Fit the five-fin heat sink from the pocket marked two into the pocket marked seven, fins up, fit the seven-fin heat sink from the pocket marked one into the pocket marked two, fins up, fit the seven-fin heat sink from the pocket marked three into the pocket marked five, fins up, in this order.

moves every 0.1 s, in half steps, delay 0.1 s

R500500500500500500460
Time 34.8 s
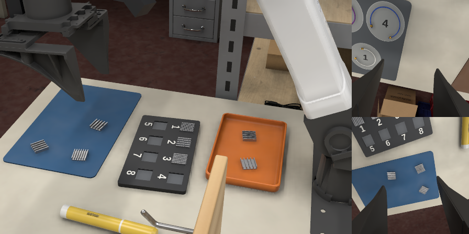C535 R473587388500600498476498403075 L439590246501600502477502403075

R501504509504498505460
R502508523509494513461
R520522530511490519500
R545534534514484522500
R569542537516482525500
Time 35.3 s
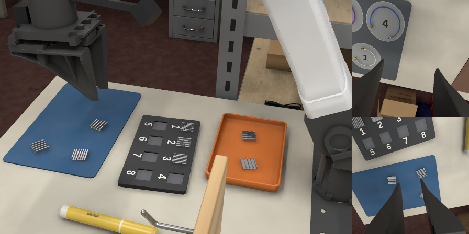C535 R476591389500600499478499403029 L439590247501600502477502403075

R587554538516482523500
R581566540519480526500
R560576545521478529500
R551572537516482523500
R555558517510490510500
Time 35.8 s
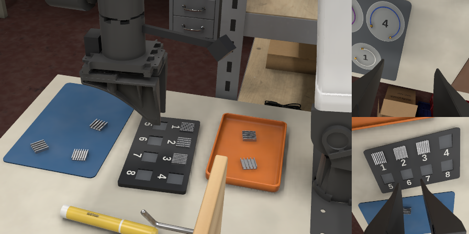C535 R496603392494600503486502401029 L439590247501600502477502403075

R546536506504496502500
R530518503
R515506507504500502500
R501500509
hold
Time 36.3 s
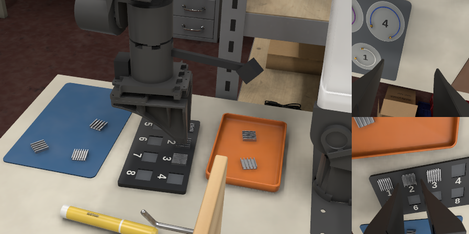C535 R504609392495600503488502401029 L439590247501600502477502403075

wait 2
R500512503506500501500
R498526497506502498500
R496532498
R497534500506504495500
R500530500
R504524499503502493500
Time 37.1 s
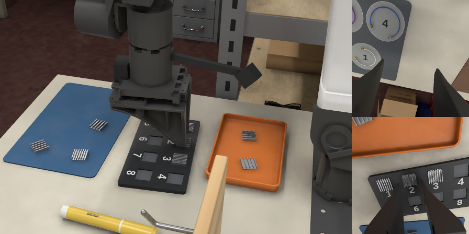C535 R503611391495600504488504401029 L439590247501600502477502403075

hold
hold
hold
R504514499502500496486
hold
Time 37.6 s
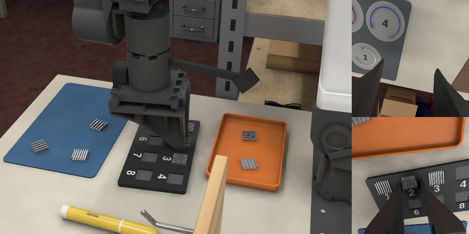C535 R503613391496600505488504401029 L439590247501600502477502403075

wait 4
R502492499502502499500
R499474498501502502500
R492464496501504504500
R480458490503506508500
R449464485504506512500
R421478476503506518500
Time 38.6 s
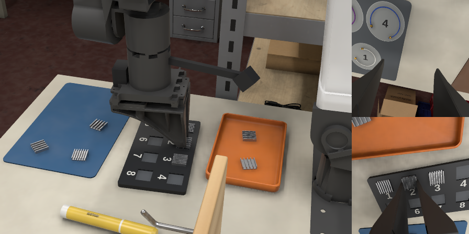C535 R503611391497600505487504401019 L439590247501600502477502403075

R400490471504506522500
R395506467502508523500
R421516469501504514500
R448516476500500507500
R469508485
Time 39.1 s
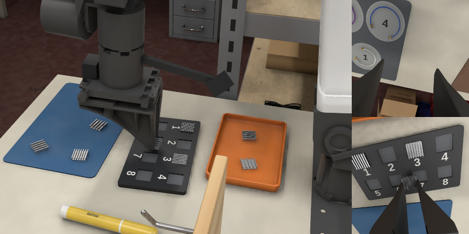C535 R490610386487599506486504401019 L439590247501600502477502403075

hold
R480500497502500503500
hold
hold
R493508487493500500500
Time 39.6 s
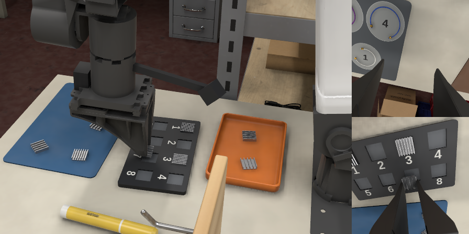C535 R489611384487599506487504401019 L439590247501600502477502403075

R506514478486500498500
R511516477
R514518482488500494500
R521524485491500491500
R522526486493500490500
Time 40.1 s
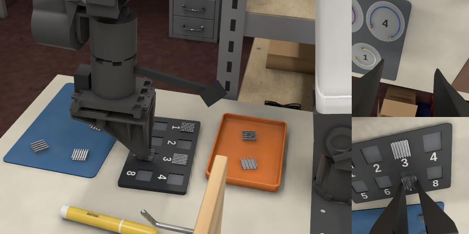C535 R489611383488599502488500401019 L439590247501600502477502403075

R521524488495500489500
R517522490
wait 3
R495504496497502500500
R478492501499502506500
R472488503499502508500
R470488502
hold
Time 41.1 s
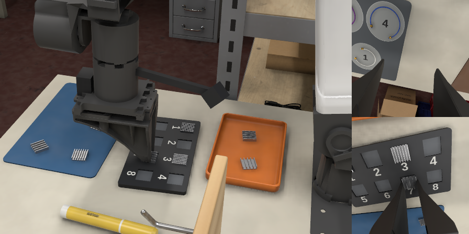C535 R490612382489599502488500401019 L439590247501600502477502403075

R477492499
R483496497498500504500
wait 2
R500504503502504499500
R512512506505506494500
R519514506
R521518505504504492500
R527522503502504489500
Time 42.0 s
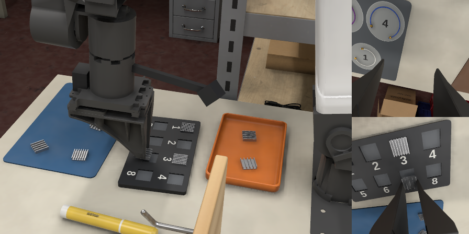C535 R489611383487599503487501401019 L439590247501600502477502403075

R527524503502504489500
R523522501
R521520502
hold
hold
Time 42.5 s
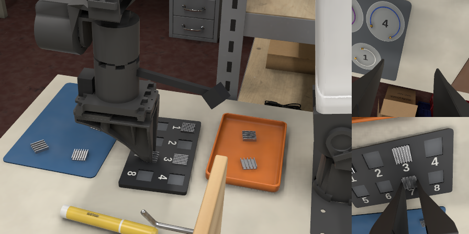C535 R491613383490599503487501401019 L439590247501600502477502403075

hold
R506498501500502497511
R498484501500500503500
R497482500
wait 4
R498476501
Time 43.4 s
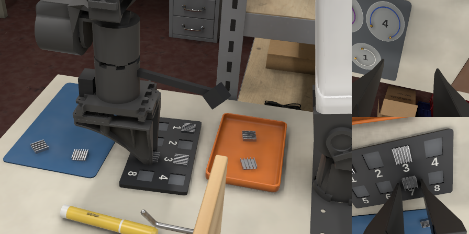C535 R491612383490599502487501401030 L439590247501600502477502403075

R502468503501500502500
R510462517503496500500
R519460536506494498500
R541470557506490495500
R561482577507490493500
R565492596509484496500
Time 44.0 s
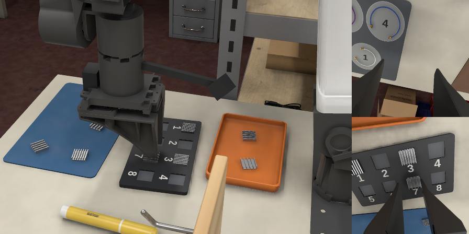C535 R494610385492600503488502401030 L439590247501600502477502403075

R564502602513482498500
R560510583509490496500
R547512558506502498500
R527508534506506501500
hold
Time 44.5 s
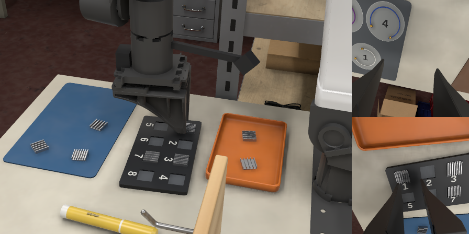C535 R504610400495600505489505401030 L439590247501600502477502403075

hold
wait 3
R501510512504500499500
R499522513504500495500
R499524513503500493500
R503522510
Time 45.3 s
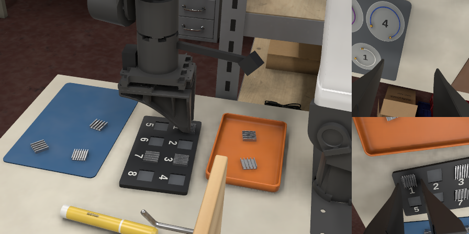C535 R506611402496600506487505401030 L439590247501600502477502403075

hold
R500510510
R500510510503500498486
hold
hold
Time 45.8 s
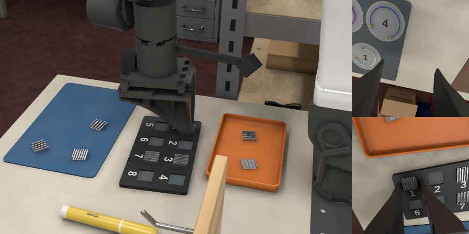C535 R506613402498600505487505401022 L439590247501600502477502403075

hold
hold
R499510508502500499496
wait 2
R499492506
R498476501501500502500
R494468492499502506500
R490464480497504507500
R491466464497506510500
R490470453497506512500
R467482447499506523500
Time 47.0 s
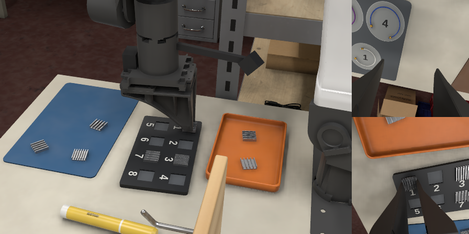C535 R506611400498600505486504401019 L439590247501600502477502403075

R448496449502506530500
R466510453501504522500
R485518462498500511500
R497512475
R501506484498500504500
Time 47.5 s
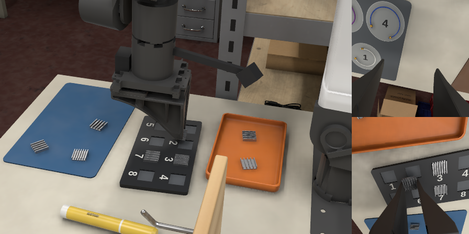C535 R502610393488599506486504401019 L439590247501600502477502403075

hold
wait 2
R494504492
R496506491496500505500
R500508490495500504500
R505510489496500501500
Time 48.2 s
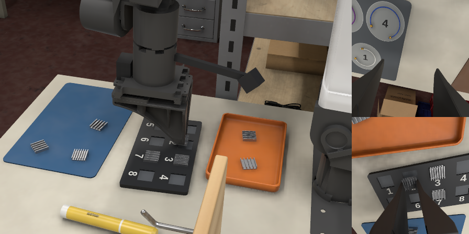C535 R502611392489599505486504401019 L439590247501600502477502403075

R512518486495500496500
R518526484494500492500
R517526485494500492500
hold
hold
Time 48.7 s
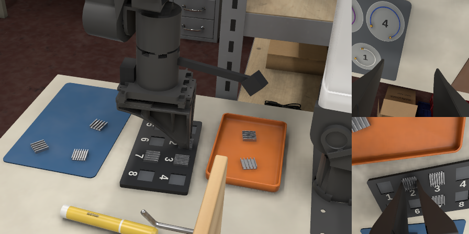C535 R504613391492600504487503401019 L439590247501600502477502403075

hold
hold
R502500496497500500511
R497486500501500502500
R496482501502500503500
hold
R496484501
R496484501
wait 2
R499478498501500502500
R502472499
